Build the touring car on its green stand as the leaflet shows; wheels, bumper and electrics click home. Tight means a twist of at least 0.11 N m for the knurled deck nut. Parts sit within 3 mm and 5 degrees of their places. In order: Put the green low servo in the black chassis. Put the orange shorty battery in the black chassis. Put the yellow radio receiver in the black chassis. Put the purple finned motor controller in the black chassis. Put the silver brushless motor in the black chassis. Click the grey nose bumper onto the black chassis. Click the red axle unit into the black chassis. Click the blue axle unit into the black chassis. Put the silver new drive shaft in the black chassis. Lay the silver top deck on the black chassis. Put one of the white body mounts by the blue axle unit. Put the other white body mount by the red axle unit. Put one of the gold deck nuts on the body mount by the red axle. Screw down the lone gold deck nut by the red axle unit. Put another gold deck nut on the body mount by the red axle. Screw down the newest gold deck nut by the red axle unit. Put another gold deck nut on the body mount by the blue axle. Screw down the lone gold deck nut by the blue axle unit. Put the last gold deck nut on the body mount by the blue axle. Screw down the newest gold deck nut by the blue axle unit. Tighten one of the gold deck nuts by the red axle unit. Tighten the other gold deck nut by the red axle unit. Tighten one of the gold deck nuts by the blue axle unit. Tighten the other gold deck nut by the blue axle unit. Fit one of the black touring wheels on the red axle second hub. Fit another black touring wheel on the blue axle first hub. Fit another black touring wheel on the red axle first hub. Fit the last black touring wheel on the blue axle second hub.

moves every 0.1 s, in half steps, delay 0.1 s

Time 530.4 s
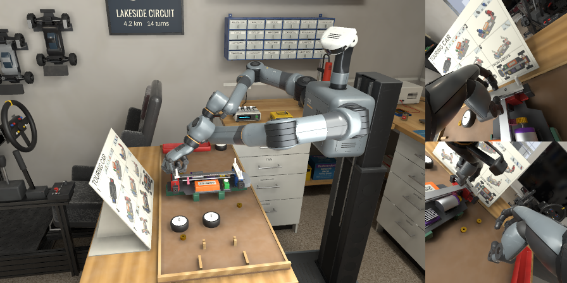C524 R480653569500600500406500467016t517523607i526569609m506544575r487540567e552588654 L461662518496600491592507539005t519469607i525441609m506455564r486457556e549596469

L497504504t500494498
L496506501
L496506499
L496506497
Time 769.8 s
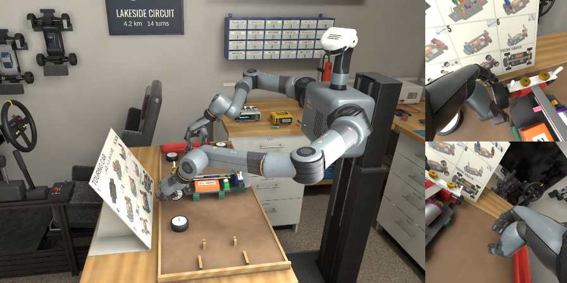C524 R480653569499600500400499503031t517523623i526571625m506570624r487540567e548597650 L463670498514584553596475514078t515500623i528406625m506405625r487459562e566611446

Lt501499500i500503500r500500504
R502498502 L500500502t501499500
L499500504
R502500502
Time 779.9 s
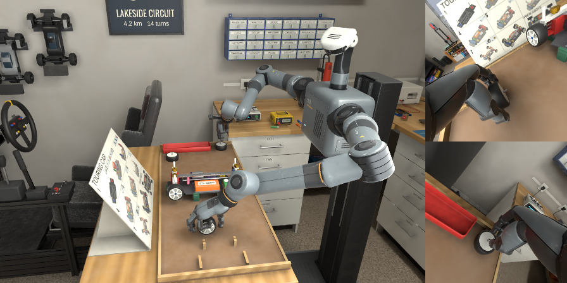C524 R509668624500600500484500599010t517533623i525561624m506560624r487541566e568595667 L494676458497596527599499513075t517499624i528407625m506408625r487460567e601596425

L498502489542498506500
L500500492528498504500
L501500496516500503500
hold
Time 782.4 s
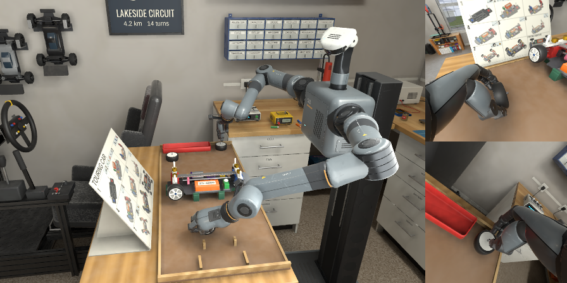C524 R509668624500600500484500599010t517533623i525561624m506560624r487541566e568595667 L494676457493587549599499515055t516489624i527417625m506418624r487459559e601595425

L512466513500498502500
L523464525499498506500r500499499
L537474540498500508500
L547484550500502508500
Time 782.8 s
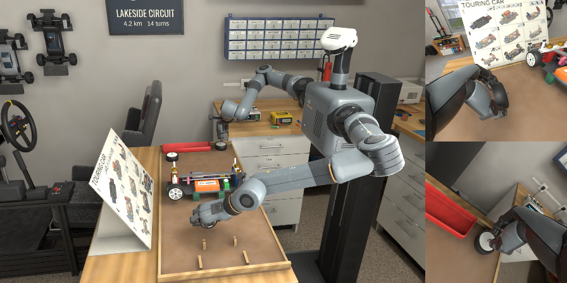C524 R509668624500600500484500599010t517533623i525561624m506560624r487541566e568595667 L496670460491587549599501516055t516489624i527417625m506418624r487458557e605591425

L550490555500502510500e546510495
L551494559500500510500
L555498562500500510500
L554498564500502512500
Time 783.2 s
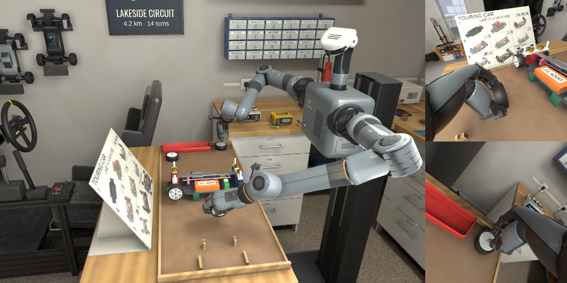C524 R509668624500600500484500599010t517533623i525561624m506560624r487541566e568595667 L506667471485587548598508515055t516489624i527417625m506418624r487458557e615592424

L561502571500502512500e539522498
L569504581499502514500e539530500
L568506585499500514500t507457488r500499499
L561510582500500512500
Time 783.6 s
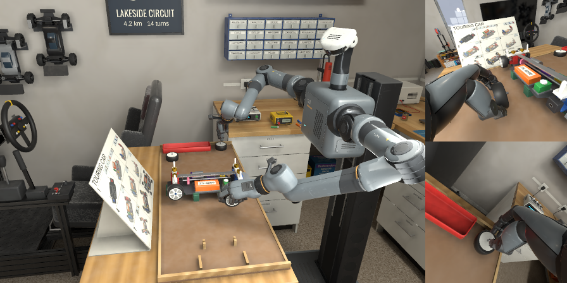C524 R509668624500600500485500599010t517533623i525561624m506560624r487541566e568595667 L519667487478585547597518514055t516489624i527417625m506418624r487458557e624597423

L542512566500502510500
L520514543
L507512524
L502506513
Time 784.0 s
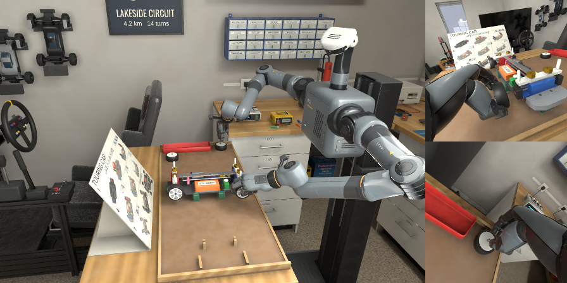C524 R509668624500600500484500599010t517533623i525561624m506560624r487541566e568595667 L528668501471584547596525514055t518489624i527417625m506419624r486457556e628609424

L501502504
hold
hold
hold
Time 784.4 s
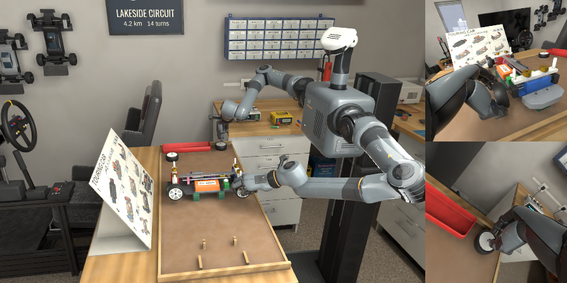C524 R509668624500600500484500599010t517533623i525561624m506560624r487541566e568595667 L529669503472584547596525514055t518489624i527417625m506419624r486457556e628611424

hold
L499500504500504502500t504457488
L496500507500508502500
L498500510500506502500
L498500510
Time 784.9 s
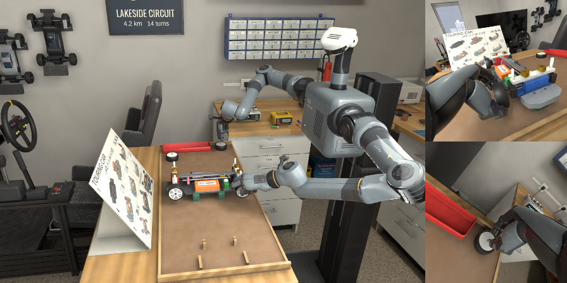C524 R509668624500600500484500599010t517533623i525561624m506560624r487541566e568595667 L528669504473583548596526510055t518489624i527417625m506419624r486457556e627611424

L498500512
L498500512
L500500512
L500500510
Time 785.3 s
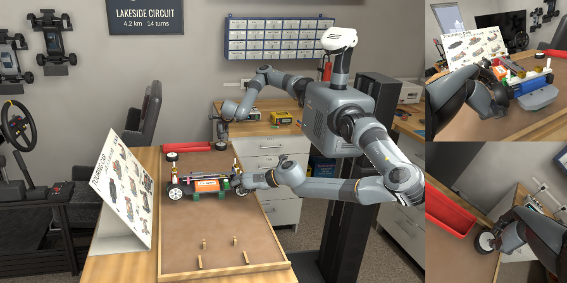C524 R509668624500600500484500599010t517533623i525561624m506560624r487541566e568595667 L528669506472583548596526510055t517489624i527417625m506419624r486457556e626613424

hold
hold
hold
L498500508
L497500514t503457488
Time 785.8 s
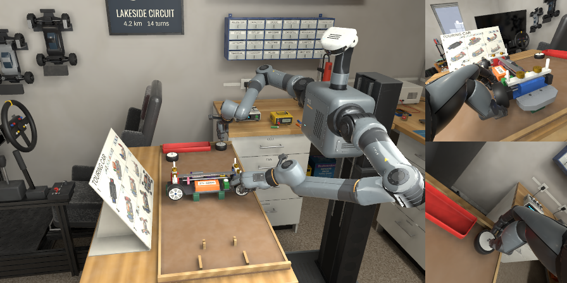C524 R509668624500600500484500599010t517533623i525561624m506560624r487541566e568595667 L528669507472583548596526510055t517489624i527417625m506419624r486457556e625614424

L497500516
L496500518
L496500522
R499502506 L497500526
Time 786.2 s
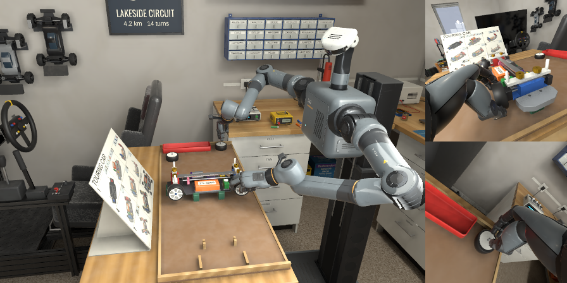C524 R509668623499600500484500599010t517533623i525561624m506560624r487541566e567595667 L528669508472584547596526511055t515490624i527418625m506418624r486457556e624616425

L497500526
hold
R498504508
hold
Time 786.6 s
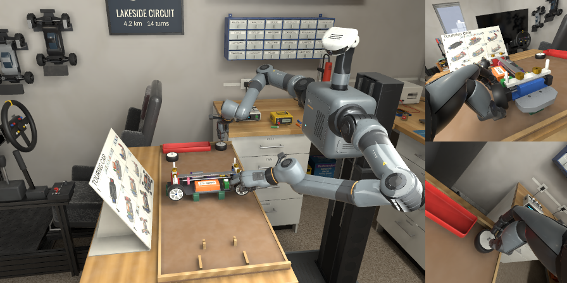C524 R509667623499600500484500599010t517533623i525561624m506560624r487541566e568595667 L527669508471584547596526512055t514491623i527419625m506419624r486457556e623617425

hold
L498500510e498496500
L500502500t505465493i499516498m500517496e505484497
L498502500t501488499i500506499m500506499
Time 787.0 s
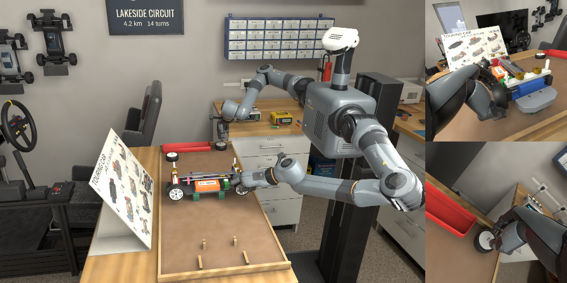C524 R509668624499600500484500599010t517533623i525561624m506560624r487541566e568595668 L528669508472584547596526512055t514491624i527419625m506419624r486457556e623616425

R498500500 L500500500t499500500i500499500m500499500
Lt499501500m500498500
R496500497 L500500500t499501500i500498500m500498500
R498502500500498500500 Lt499501500i500498500m500498500
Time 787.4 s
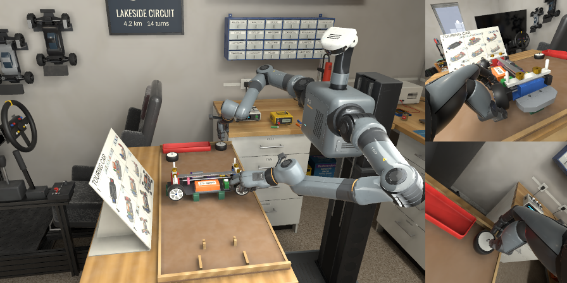C524 R509668624500600500485500599010t517533623i525561624m506560624r487541566e568595668 L527669508472583548596526510060t515494623i527417625m506418624r486457556e624614424

R500500500 Lt499505499i501494500m500494500r500501502
Lt501508499i501491500m500490500r500502506
Lt502505500i501494500m500492500r500503506
Lt502501500m500496500r500502507
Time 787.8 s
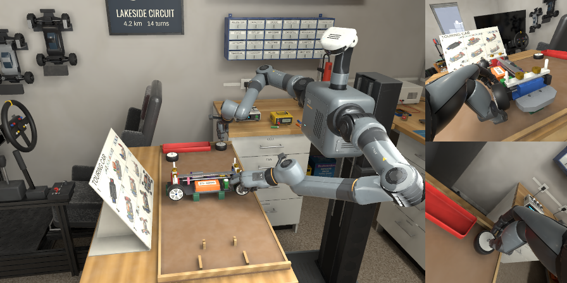C524 R509668624500600500484500599010t517533623i525561624m506560624r487541566e568595667 L528669508472583548596526510070t514498623i527412625m506412624r487458558e624614424

Lt502498501r500501505
Lr500500504
R502500502 L500500502
R502500502 Lt500499500
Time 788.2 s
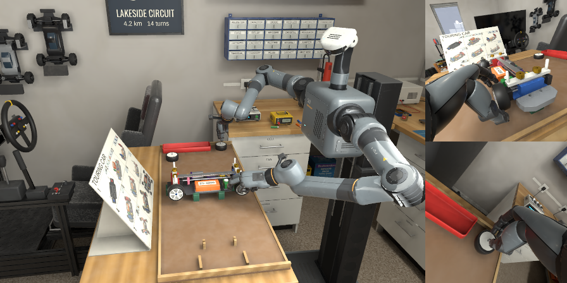C524 R508668624500600500484500599010t517533623i525561624m506560624r487541566e568595667 L528669508472583548596526510074t517499624i528409625m506408624r487460566e624614424

hold
R500502500500502500500
R500516502 L503490495
R501530506 L507478487
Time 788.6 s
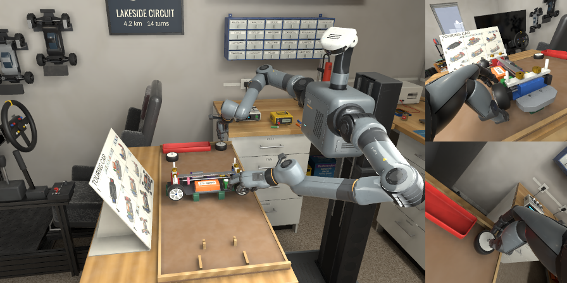C524 R509668624499600500484500599010t517533623i525561624m506560624r487541566e568596667 L528669508472583548596526510073t517498623i528409625m506408624r487460566e624613424

R501534504 L507462483
R500526502t500503500i500498500m500498500 L507450483498500500500
R500514500t500502500i500501500m500499500 L502456478496504497500
R502510500t501506499i500498500m500498500r500500499 L495470473493508496500
